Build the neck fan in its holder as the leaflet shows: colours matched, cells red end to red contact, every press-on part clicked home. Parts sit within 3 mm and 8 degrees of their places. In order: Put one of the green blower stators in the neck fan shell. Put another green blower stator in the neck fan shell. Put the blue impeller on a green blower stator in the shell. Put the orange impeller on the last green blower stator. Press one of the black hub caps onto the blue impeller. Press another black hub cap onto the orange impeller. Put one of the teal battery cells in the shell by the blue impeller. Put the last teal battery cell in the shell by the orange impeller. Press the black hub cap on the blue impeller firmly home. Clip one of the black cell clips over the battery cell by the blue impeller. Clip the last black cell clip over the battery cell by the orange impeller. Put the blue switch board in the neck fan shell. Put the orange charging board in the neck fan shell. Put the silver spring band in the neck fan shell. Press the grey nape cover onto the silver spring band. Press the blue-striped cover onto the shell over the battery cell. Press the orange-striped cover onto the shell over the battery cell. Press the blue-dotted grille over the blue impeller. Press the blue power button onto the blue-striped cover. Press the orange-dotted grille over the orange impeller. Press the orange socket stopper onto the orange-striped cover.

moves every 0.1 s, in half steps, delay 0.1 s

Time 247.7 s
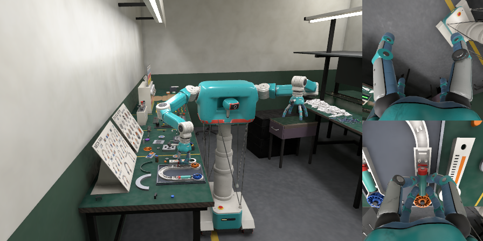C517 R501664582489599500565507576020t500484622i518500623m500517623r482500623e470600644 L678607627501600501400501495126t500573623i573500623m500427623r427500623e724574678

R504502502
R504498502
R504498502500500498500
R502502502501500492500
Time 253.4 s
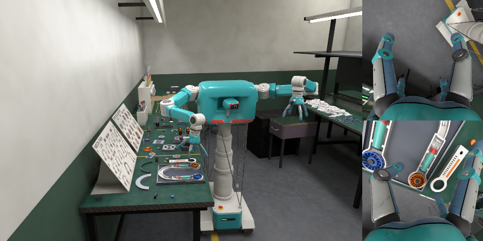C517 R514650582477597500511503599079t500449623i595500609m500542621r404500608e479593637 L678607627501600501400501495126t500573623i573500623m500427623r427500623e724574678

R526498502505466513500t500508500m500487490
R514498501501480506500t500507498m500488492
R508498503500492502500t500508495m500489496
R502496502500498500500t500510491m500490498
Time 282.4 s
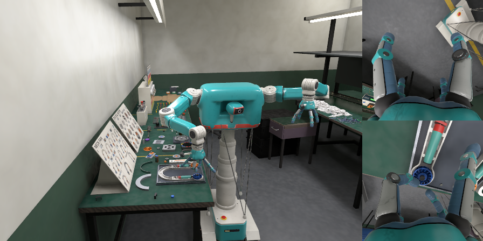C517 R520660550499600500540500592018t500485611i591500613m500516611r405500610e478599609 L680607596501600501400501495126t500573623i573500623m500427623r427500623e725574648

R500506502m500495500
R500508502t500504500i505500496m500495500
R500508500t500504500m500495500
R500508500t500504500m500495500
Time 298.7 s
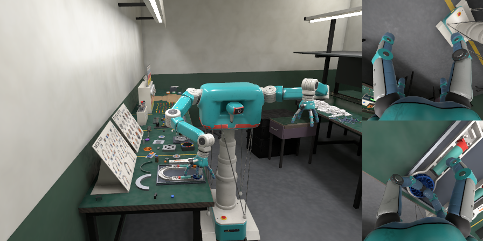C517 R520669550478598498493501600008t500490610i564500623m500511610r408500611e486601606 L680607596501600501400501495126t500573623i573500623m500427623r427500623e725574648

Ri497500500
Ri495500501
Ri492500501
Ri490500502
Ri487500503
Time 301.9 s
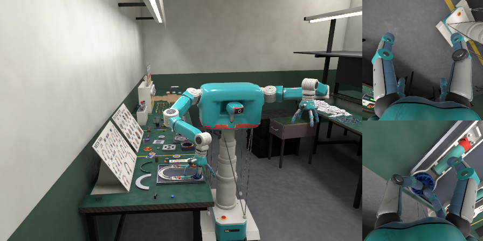C517 R520668550484599498493501600008t500490610i565500622m500512611r408500611e483601607 L680607596501600501400501495126t500573623i573500623m500427623r427500623e725574648

R500504502501500510500i496500502
R498496502500500516500i494500502
R498488502500500516500
R498478502499500514500i500500499
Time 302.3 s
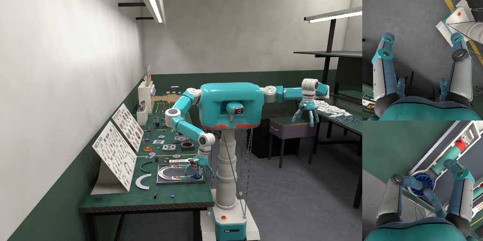C517 R520667550473596498493500600008t500490610i558500624m500512611r408500611e487600605 L680607596501600501400501495126t500573623i573500623m500427623r427500623e725574647

R498472502i502500499
R500472502500500502500i503500499
R500476502
R502482502
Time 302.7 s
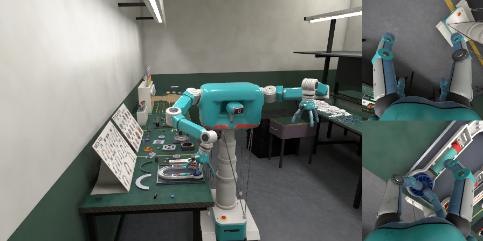C517 R519663550470595498493500600008t500490609i560500623m500512611r408500611e487597604 L680607596501600501400501495126t500573623i573500623m500427623r427500623e725574647

R502486502
hold
R500494502
hold
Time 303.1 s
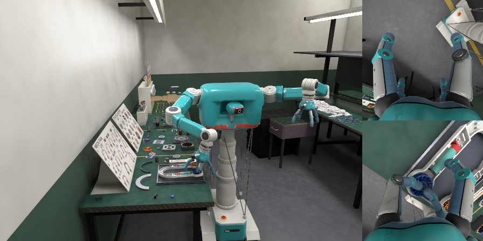C517 R520661550470595498493500600008t500490609i561500623m500512611r408500611e487596604 L680607596501600501400501495126t500573623i573500623m500427623r427500623e725574647

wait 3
R500500502
R500504502
R500510502500498500500
R502512500
R502514500
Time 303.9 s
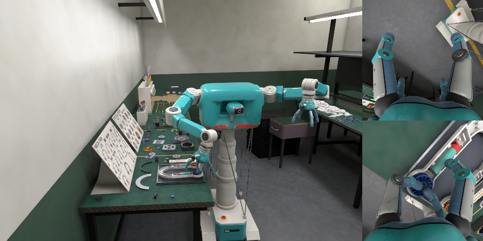C517 R520663550470595498492500600008t500490609i561500623m500512611r408500611e487598604 L680607596501600501400501495126t500573623i573500623m500427623r427500623e725574648

R500514502
R500510502
R500508502
R500506502
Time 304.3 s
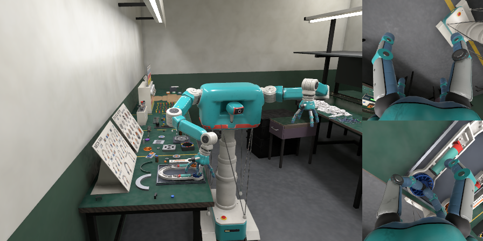C517 R520666550470595498492500600008t500490609i561500623m500512611r408500611e488599604 L680607596501600501400501495126t500573623i573500623m500427623r427500623e725574648

R500506502
R500508502
R500508502
hold
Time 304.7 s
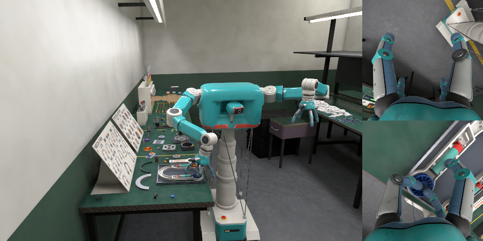C517 R520667550470595497492500600008t500490609i561500623m500512610r408500611e488599604 L680607596501600501400501495126t500573623i573500623m500427623r427500623e725574648

R500508502
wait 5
R500504502
R500500502
R500496502
hold
R500496504
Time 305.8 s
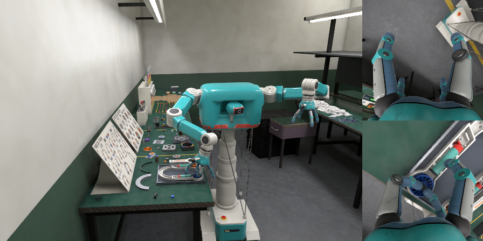C517 R520667550470595498492500600008t500490609i561500623m500512610r408500611e488599604 L680607596501600501400501495126t500573623i573500623m500427623r427500623e725574647

hold
R500496504
R500498502
R500500502
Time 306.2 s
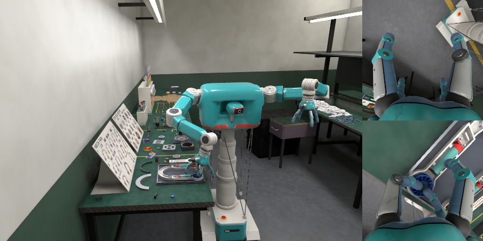C517 R520667550470595498492500600008t500490609i561500623m500511610r408500611e488599604 L680607596501600501400501495126t500573623i573500623m500427623r427500623e725574647

R500502502
R500502502
R500502502
R500502502
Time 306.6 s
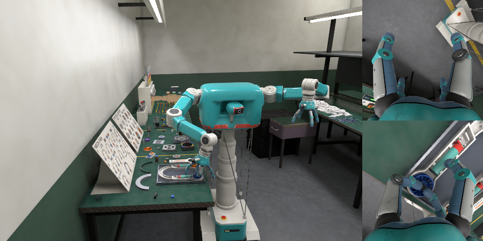C517 R520668550470595498492500600008t500490609i561500623m500511610r408500611e488600605 L680607596501600501400501495126t500573623i573500623m500427623r427500623e725574648

hold
R500498502
R500498502
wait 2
Rt500504497m500492495
Rt500501500m500499500
Rt500498500m500501500
Rt500497500m500503500
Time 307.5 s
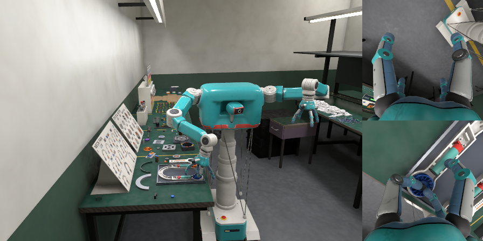C517 R520668550470595498492500600008t500490610i561500623m500511610r408500611e488600605 L680607596501600501400501495126t500573623i573500623m500427623r427500623e725574648

R500498500t500496500m500504500
Ri502500500
Rt500498501i519500496r498500499
R500496502t500498501i523500493m500502501r497500498
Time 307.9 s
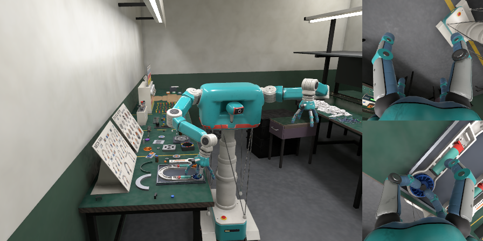C517 R520668550470595498492500600015t500486610i562500623m500515610r408500611e488600604 L680607596501600501400501495126t500573623i573500623m500427623r427500623e725574648

Ri522500492r497500498
Ri518500490
Ri511500493r499500499
Ri507500495
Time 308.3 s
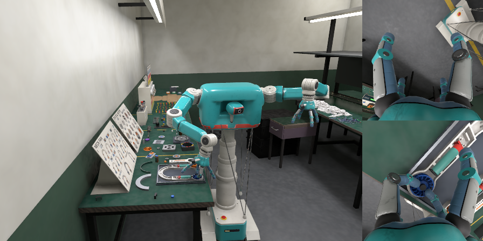C517 R520668550470595498492500600018t500484611i589500614m500516611r404500609e488600605 L680607596501600501400501495126t500573623i573500623m500427623r427500623e725574648

Ri505500497
R498498502i504500497
Ri503500498
hold
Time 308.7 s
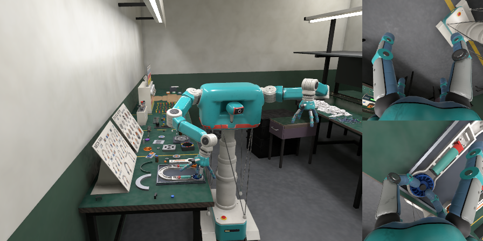C517 R520668550470595498492500600019t500484611i595500610m500516611r404500609e488600605 L680607596501600501400501495126t500573623i573500623m500427623r427500623e725574648

hold
Rt500504500m500495500
hold
R498496502t500504500m500495500
Rt500504501m500495500
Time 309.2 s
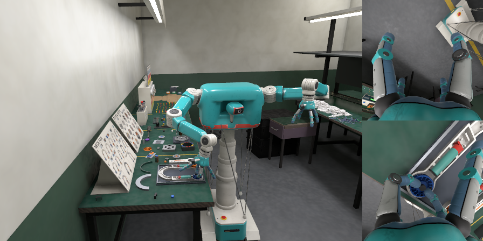C517 R519668550470595498492500600012t500487611i596500609m500513611r404500608e488600605 L680607596501600501400501495126t500573623i573500623m500427623r427500623e725574648

Rt500504501m500501500
R500498502t500503498m500494496
Rt500511489i498500502m500481483r504500503
Rt500517481i495500504m500472470r505500504
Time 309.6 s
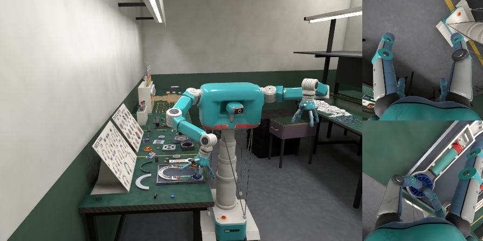C517 R519668550470595498492500600008t500490611i596500609m500511611r404500609e488600605 L680607596501600501400501495126t500573623i573500623m500427623r427500623e725574648

Rt500518481i493500505m500472469r505500504
Rt500520481i494500504m500471469r505500504
Rt500517484i495500504m500474474r505500504
Rt500514488i494500504m500477481r506500504
